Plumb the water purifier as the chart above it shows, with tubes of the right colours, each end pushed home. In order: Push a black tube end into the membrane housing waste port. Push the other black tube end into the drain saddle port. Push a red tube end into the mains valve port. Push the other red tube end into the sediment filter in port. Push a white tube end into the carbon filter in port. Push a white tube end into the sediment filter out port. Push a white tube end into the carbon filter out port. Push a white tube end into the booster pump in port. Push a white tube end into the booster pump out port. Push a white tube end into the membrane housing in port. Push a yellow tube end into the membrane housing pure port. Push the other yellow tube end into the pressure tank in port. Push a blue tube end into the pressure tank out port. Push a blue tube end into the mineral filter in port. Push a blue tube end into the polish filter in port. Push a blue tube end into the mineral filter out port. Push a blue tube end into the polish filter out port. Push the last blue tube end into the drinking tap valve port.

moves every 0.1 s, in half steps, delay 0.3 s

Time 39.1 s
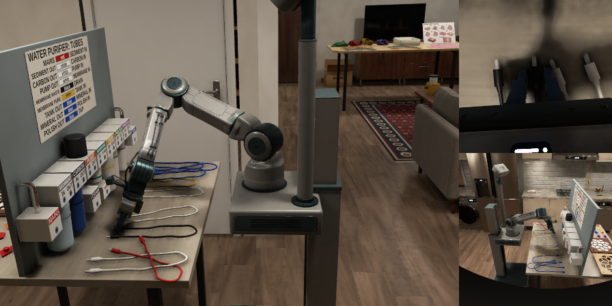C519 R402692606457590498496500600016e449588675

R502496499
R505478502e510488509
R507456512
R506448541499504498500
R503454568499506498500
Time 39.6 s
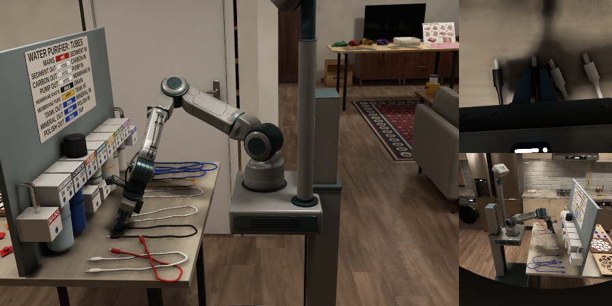C519 R403692606457590498496500600012e450588676

R498470592500508500500e555466557
R494482600500508500500e552480561
R492492605502508499500e551486559
R490494604502508499500e550486553
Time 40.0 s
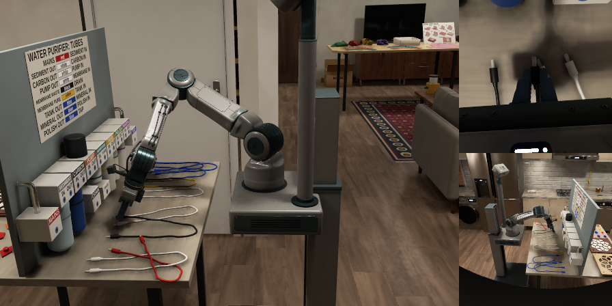C519 R403683615457590499499501600012e459579684

R492494603502508499500e551488548
R490492600500508500500e548490543
R485494589500508500500e542494537
R479494574e529500527
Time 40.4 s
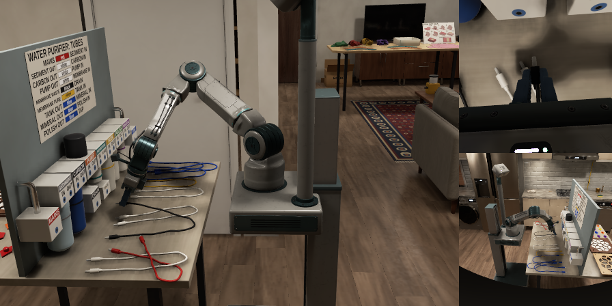C519 R402681636457590502505500600012e469577695

R472496547
R470498526
R480500509
R493500503
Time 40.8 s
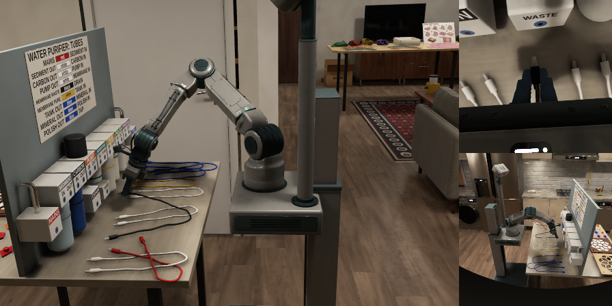C519 R399680651457590503509501600012e475576700

hold
hold
R497500499
R487500495500500504500
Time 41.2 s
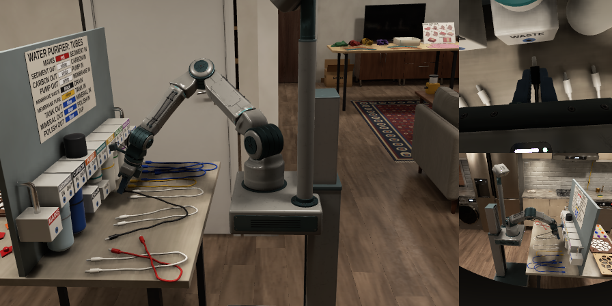C519 R395679654457590503509500600012e475577701

R476500490501500508500
R475500493501500508500
R480498498
R482498503
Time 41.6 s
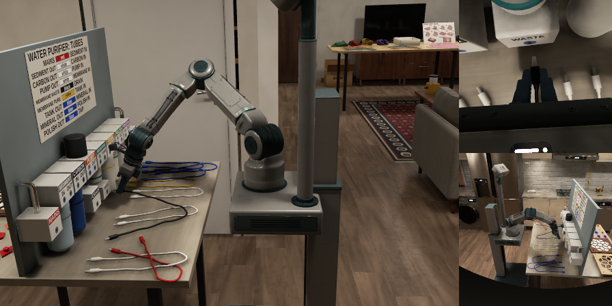C519 R393679654456590503509501600012e474578701

R481500501
R481500501
R481500501
R477498501
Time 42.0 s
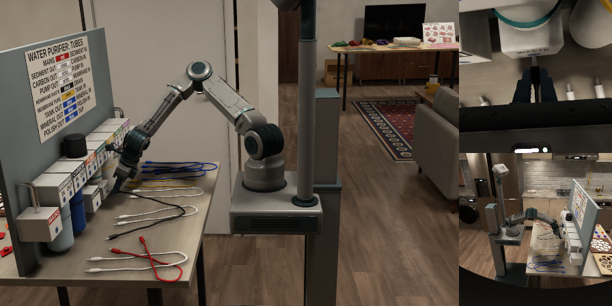C519 R388679654453588504509500600012e471579700

R475498502e490514502
R479498502
R483500501
hold
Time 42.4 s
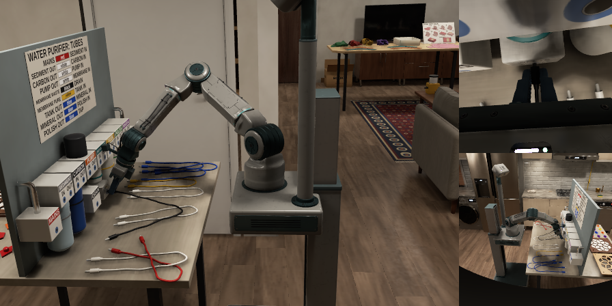C519 R386679654455589504509500600012e470581699

hold
R496500500
R502500499
R504500498
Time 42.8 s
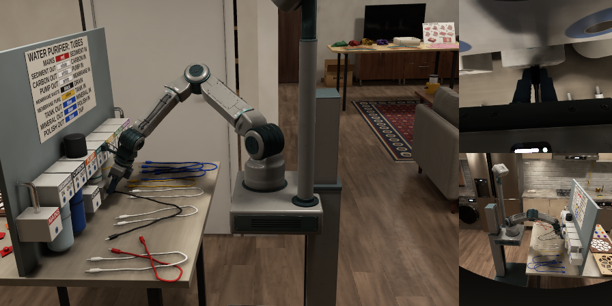C519 R385679654454589504509500600012e469581699

hold
hold
R504498498499500498514
R504498498499500498512
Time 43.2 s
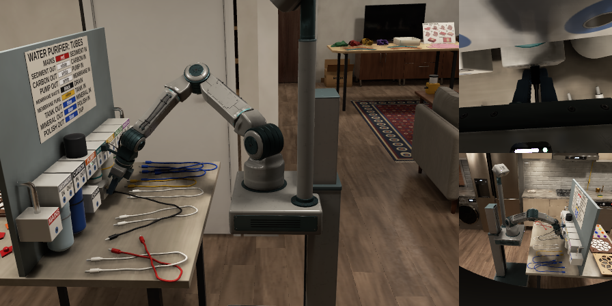C519 R385679654453588504509500600012e470581699

hold
hold
R506488498
R518468492501498502500
